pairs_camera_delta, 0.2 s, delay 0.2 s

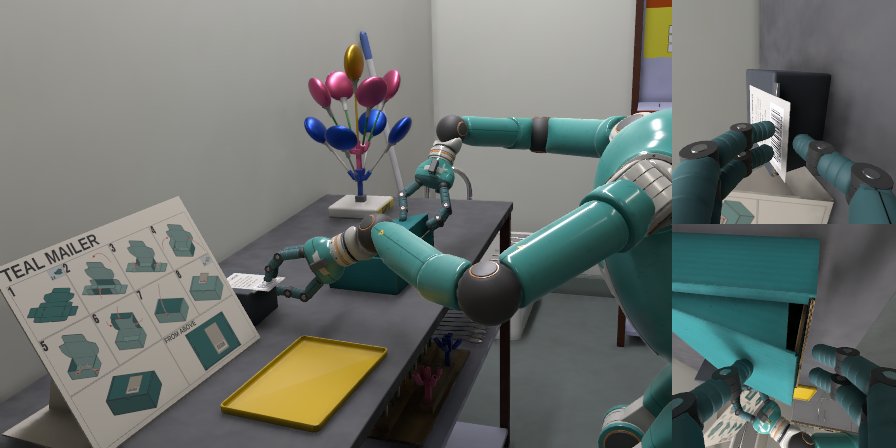R 186 -10 1737, -36 89 -29, 90 25 -35, 49, tips 0 -36 146, 12 32 146, -12 29 147. L -112 112 1488, -79 40 45, 48 87 7, 15, tips 0 17 145, 12 -16 147, -12 -16 146. Base. Camera 593, -6 -96 -28

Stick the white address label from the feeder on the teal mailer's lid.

R: position x=+7 y=+22 z=+3 rotation rx=-4.7 ry=+3.2 rz=-10.4 grip=-2 thumb thumb_x=+0 thumb_y=+3 thumb_z=+0 index index_x=+0 index_y=+0 index_z=+0 middle middle_x=+0 middle_y=+0 middle_z=+0 | L: position x=-2 y=+0 z=+1 grip=-12 thumb thumb_x=+0 thumb_y=-6 thumb_z=+0 index index_x=+0 index_y=+8 index_z=+0 middle middle_x=+0 middle_y=+6 middle_z=+0 | base forward=+0 left=+0 turn_left=+0.0
